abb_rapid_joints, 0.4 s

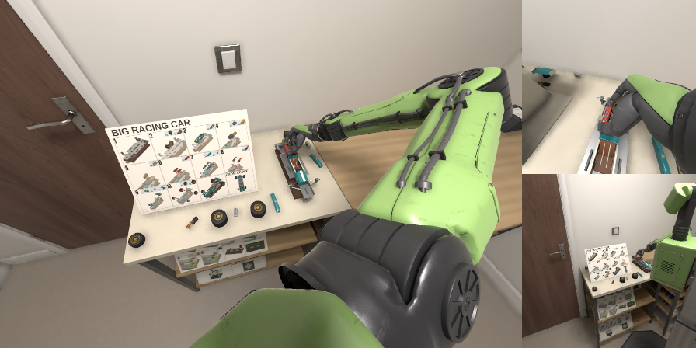R joints -43 99 91 6 138, 479 -470 88, 21 47 -86, 90 -43 -1, 25, tips 17 19 124, 15 74 125, 7 45 63, -10 43 56. Torso joints 679. Base. Head -38 52. Camera 109 -47 627, 48 -38 -79, -61 -79 0
MoveAbsJ [-43.2,99.1,91.3,5.6,138.0], vmax, fine, tool0;
g_MoveTo 25.2;
Set_thumb [16.5,19.3,124.3];
Set_index [15.2,73.9,125.4];
Set_middle [6.7,45.1,62.8];
Set_ring [-9.9,42.7,55.6];
Set_torso [678.7];
Set_base [0.0,0.0,0.0];
Set_head [-37.9,52.1];

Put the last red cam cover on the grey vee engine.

MoveAbsJ [-43.1,99.2,91.2,5.7,138.0], vmax, fine, tool0;
g_MoveTo 10.1;
Set_thumb [16.7,27.1,123.1];
Set_index [16.1,65.5,124.2];
Set_middle [6.7,45.1,62.7];
Set_ring [-9.8,42.0,56.1];
Set_torso [674.9];
